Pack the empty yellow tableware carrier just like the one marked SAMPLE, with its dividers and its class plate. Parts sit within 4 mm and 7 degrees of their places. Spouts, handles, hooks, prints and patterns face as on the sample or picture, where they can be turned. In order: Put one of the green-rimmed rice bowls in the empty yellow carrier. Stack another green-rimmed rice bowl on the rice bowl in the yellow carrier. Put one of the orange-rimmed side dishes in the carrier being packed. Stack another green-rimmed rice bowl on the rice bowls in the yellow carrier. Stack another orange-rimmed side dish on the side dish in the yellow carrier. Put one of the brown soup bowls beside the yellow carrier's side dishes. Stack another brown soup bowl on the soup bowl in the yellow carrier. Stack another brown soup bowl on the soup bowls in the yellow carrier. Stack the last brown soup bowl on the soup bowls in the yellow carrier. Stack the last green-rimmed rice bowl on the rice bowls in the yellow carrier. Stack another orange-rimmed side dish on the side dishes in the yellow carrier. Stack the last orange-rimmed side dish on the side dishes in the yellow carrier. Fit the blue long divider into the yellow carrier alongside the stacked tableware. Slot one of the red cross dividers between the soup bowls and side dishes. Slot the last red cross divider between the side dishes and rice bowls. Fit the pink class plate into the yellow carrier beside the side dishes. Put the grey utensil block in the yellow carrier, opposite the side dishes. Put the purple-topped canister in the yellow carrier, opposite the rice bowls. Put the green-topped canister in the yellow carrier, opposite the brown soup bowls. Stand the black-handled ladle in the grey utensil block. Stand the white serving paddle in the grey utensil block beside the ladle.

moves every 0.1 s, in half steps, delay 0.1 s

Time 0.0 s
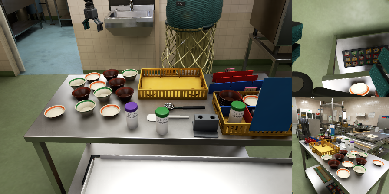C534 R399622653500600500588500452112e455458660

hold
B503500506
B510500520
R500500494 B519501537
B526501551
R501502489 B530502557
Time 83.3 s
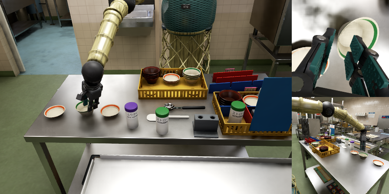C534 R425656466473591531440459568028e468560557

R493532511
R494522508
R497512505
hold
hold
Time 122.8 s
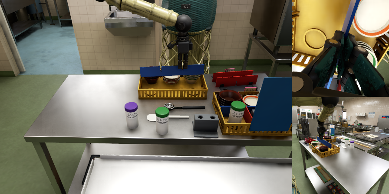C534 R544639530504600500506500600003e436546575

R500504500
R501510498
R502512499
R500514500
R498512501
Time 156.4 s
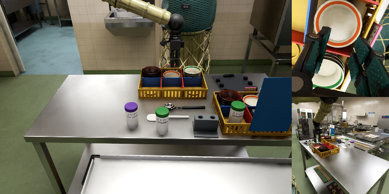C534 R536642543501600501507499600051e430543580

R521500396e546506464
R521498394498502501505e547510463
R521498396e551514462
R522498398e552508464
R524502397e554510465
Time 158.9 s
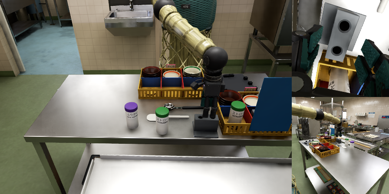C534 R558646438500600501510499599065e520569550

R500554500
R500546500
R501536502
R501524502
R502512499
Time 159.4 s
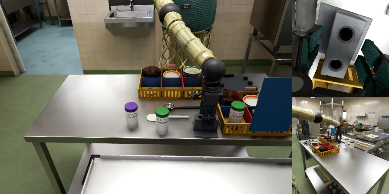C534 R558659438500600501510499599065e528577551

hold
hold
R500500500500500500465
hold
hold
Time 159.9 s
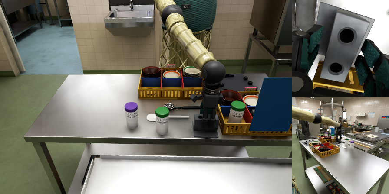C534 R558661438500600501510499599060e530578552

hold
hold
hold
R500474500
R498450501
R491448513
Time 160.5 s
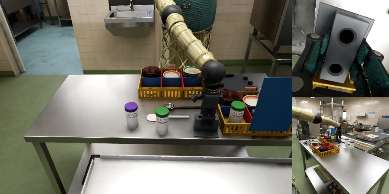C534 R559657438500600501510499599039e524574551

R488460529e397458489
R485464534
R486466536
R485462546
R476456568502498499500
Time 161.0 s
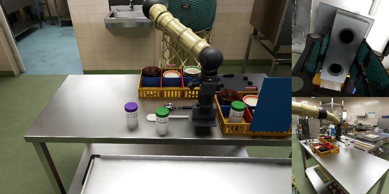C534 R555647446500600500510500599039e498562550

R468454582e377448522
R463458594e379456530
R463468599e389462533
R461482601502498499500e396466537
R462492603e402474542
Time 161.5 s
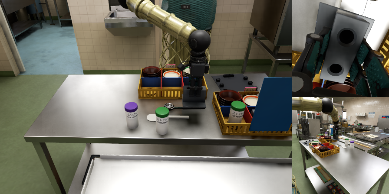C534 R547638467500600500509500600039e471552556

R460498606502498499500
R460498604
R462496605e420482547
R462498605e424490547
R462500603502498499500e431488548
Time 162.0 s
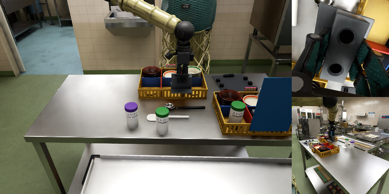C534 R536637498500600499508501600039e442544571

R465504592e438490545
R475516570e459502531
R485522542e478506517
R494514516e490508507
Re500502500
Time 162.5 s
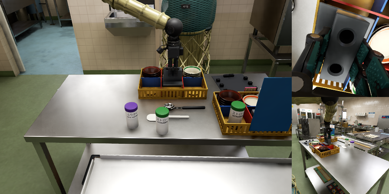C534 R529640516501600499507501600039e433543578

hold
hold
R502510501
R502526501
R501542502e508528491
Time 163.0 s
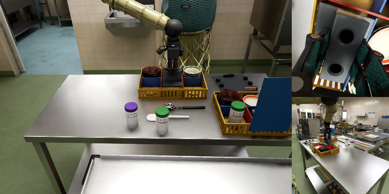C534 R529642517501600500507500600039e433544578

R500552500e508532491
R502552499e510530491
R502546499e507528494
R500532500e502520493
R500524500500500500516
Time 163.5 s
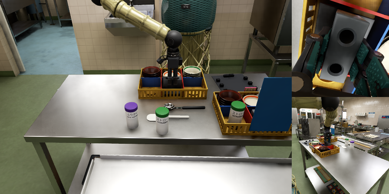C534 R529657517501600500507500600039e434553576

R499510498
R500502500
hold
hold
hold
R500484500
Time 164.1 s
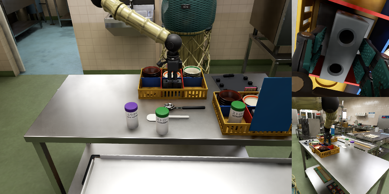C534 R529659517501600500507500600056e435553576

R500464500
R502448499e493476506
R499444498500502500505e490474509
R484450482498514499500e487476512
R471460465493526498507e484480515
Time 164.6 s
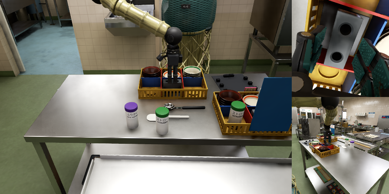C534 R528649516501600500508500600060e433548577

R462474457491532498500e482490516
R459486454489534499505e485498513
R459492452489536499500e485500513
R459492454489536497503
R459490454489536497500
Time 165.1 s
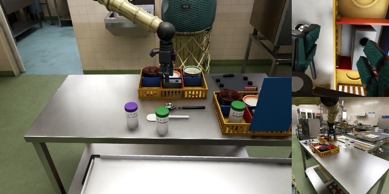C534 R517642503501600490540509591075e428545582

R459490454489536497500
R459492454490536495500e488506510
R461492453490534495500e488510510
R459492452488534495500e490504509
R459490454488534493503e490502509
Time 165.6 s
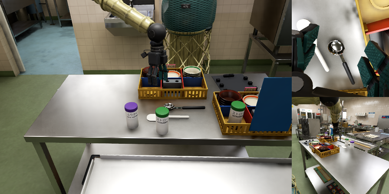C534 R506640490501598480569514571075e425546584

R459490454489534493503e490504509
R459490454489534493500e495508504
R459492454489534493500e493506506
R461492453487534491500e493506506
R461490453486534489500e495510504
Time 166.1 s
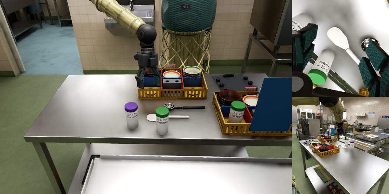C534 R494637477500596471589513543078e424548586

R459488454488534489500e495512504
R459492454488534489500
R459494454488534489500
R459494452488532489500
R461498453488532489500e501518498
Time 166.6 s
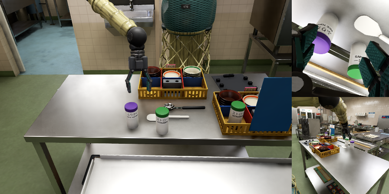C534 R484635465499592462599506514078e423550586

R470510457491524492500
R480522466494516495500
R492516481
hold
R502498501498500501500
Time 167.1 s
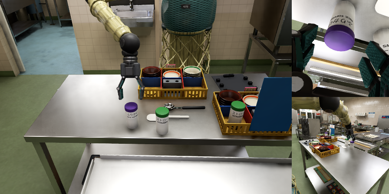C534 R476638455498590457600500494078e425554584

hold
R499506498
R499524488
R498542480
R498550478
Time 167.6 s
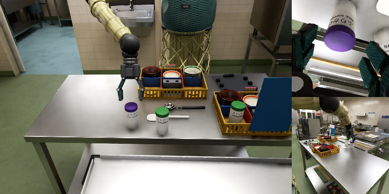C534 R476640454498590456600500494078e426555583

R498544480e517532487
R499532484e514530490
R501524489
R500512494
hold
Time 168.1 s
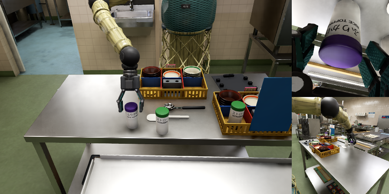C534 R475651449498590456600500494078e431562579

hold
R501498502500500500474
hold
hold
hold
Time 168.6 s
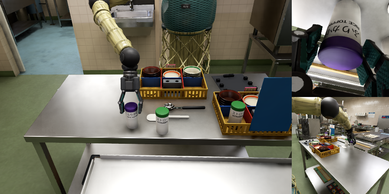C534 R475651449498590456600500494056e431562579

hold
R502500499500500500495
hold
hold
hold
R501474502
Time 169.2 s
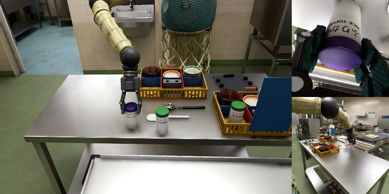C534 R476652448498590456600500494056e431562579

R503446503498500501500
R519420513498502501500e484458511
R537410527500504500500e485458513
R551414539502506499500
R562428546502510499500
